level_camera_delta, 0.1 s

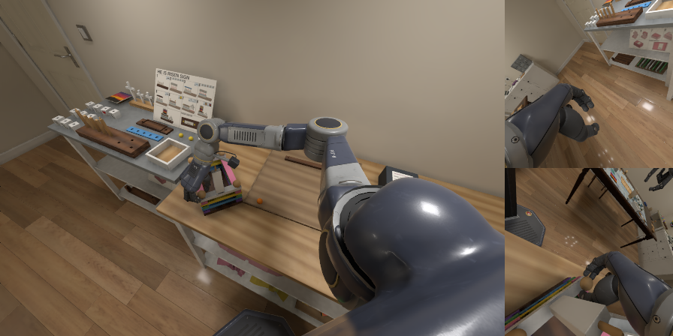R -174 532 388, -2 98 19, -62 13 -77, 30, tips 14 25 124, 24 69 126, 6 70 125, -10 40 66, -21 39 59. L -537 405 -21, 0 100 0, 70 0 -72, 32, tips 15 -23 124, 23 -70 125, 7 -70 125, -10 -40 66, -22 -39 59. Base. Head -34 46. Camera 656, 0 72 69, 100 0 0

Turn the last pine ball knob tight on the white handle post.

R499500501500444499501t500500500i501500500m500500500r500500500l500500500 L500500500500500500501t500500500i500500500m500500500r500500500l501500499 B500500500
